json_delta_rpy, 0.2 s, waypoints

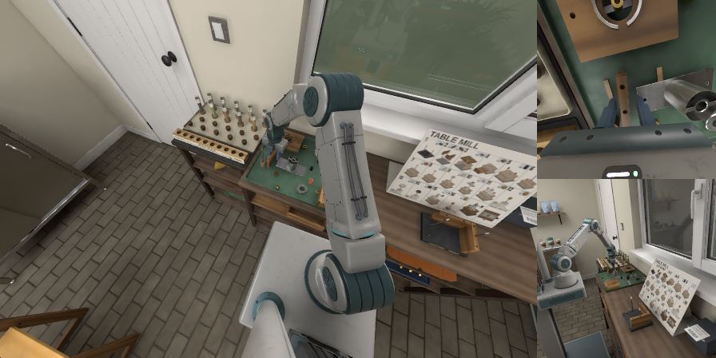R 509 339 40, -1 -1 -100, -20 -98 1, 34. Base. Camera -14 174 754, 47 18 -87, 35 -94 0

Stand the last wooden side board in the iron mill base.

{"arm": {"position": {"x": 0.2, "y": 0.0, "z": 2.0}, "rotation": {"roll": 0.0, "pitch": 0.0, "yaw": 0.5}, "grip": 0.00}, "base": {"forward": 0.4, "left": 0.0, "turn_left": -0.1}}
